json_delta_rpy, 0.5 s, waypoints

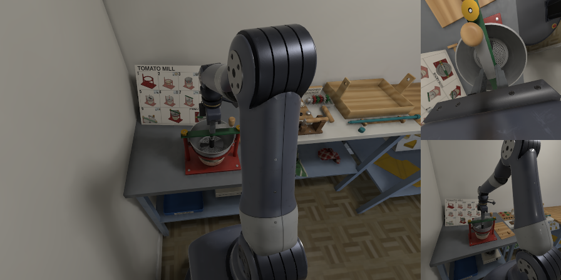R 517 22 218, -1 0 -100, -99 10 1, 21. Base. Head -12 51. Camera 16 138 777, 62 -13 -78, -21 -98 0

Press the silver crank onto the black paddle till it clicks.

{"arm": {"position": {"x": -0.4, "y": -0.2, "z": -0.6}, "rotation": {"roll": -0.3, "pitch": -0.4, "yaw": 0.0}, "grip": 0.40}, "base": {"forward": 0.7, "left": 0.6, "turn_left": 0.0}, "head": {"pan": 0.1, "tilt": 0.0}}
